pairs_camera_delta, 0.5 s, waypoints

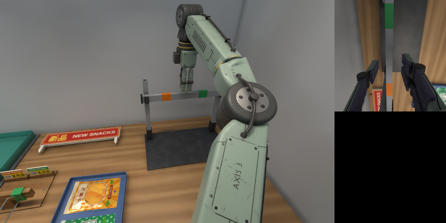R 69 -103 635, -1 83 56, 18 55 -82, 45. Base. Head 9 33. Camera 1349, 0 -84 -55

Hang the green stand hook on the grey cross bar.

position x=-85 y=+22 z=-65 rotation rx=+9.6 ry=-6.3 rz=-6.6 | base forward=+0 left=+0 turn_left=+0.0 | head pan=+0.2 tilt=+0.0
